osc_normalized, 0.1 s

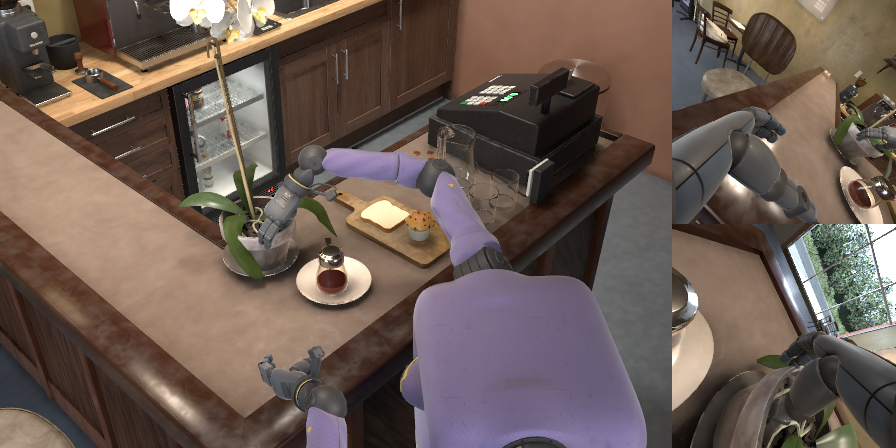R 490 -521 130, 25 -23 -94, 62 78 -2, 56, tips 11 12 107, 26 84 107, 7 84 107. L 434 -91 143, -18 -93 -33, -95 9 29, 83, tips 17 11 104, 26 -92 106, 7 -92 106. Camera 335 962 1237, 1 -81 -59, -100 1 -2

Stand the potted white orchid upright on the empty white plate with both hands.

[-0.002, -0.003, 0.000, 0.000, 0.000, 0.000, -0.66, -0.001, -0.006, 0.000, 0.000, 0.000, 0.000, 0.000, 0.000, 0.000, 0.000, 0.000, 0.000, 0.000, 0.000, 0.000, -1.00, 0.000, 0.000, 0.000, 0.000, 0.000, 0.000, 0.000, 0.000, 0.000]
